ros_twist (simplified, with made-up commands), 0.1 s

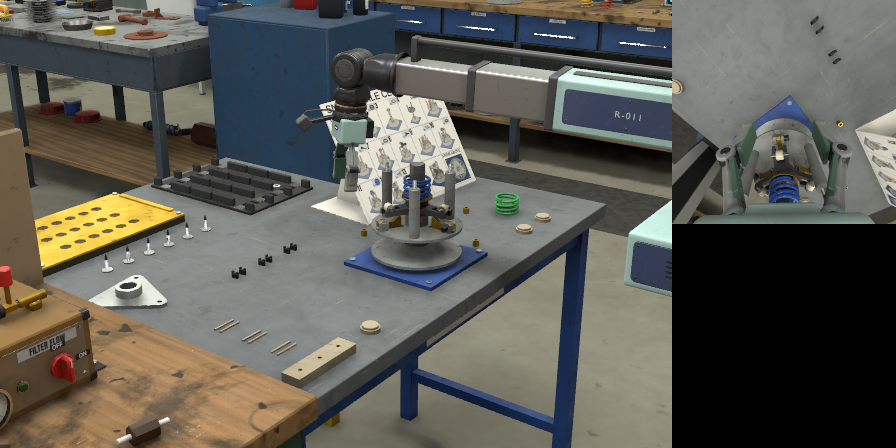R 773 123 196, 7 6 -100, 81 -58 3, 69. Base. Camera -333 1516 795, 59 -72 -36, -78 -62 -2

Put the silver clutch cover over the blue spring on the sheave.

twist: {linear: {x: 0.167, y: 0.227, z: -0.061}, angular: {x: 0.11, y: -0.11, z: -0.16}}
gripper: {position: 0.069}
cmd_vel: {linear: {x: 0.000, y: 0.000}, angular: {z: 0.00}}
